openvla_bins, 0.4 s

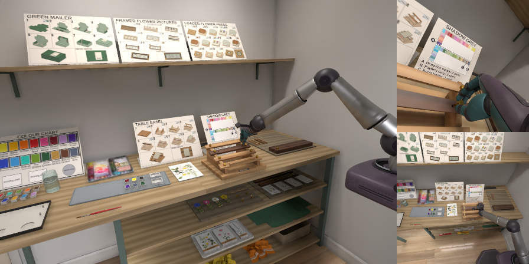R 275 54 1343, -8 82 57, -7 -58 81, 5, tips 14 35 125, 23 55 125, 6 56 126, -10 43 56, -22 42 51. Base. Camera 580, -4 -96 -27

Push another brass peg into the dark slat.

128 130 129 128 128 128 0 128 128 128 128 128 128 128 128 128 128 128 128 128 128 128 128 128 128
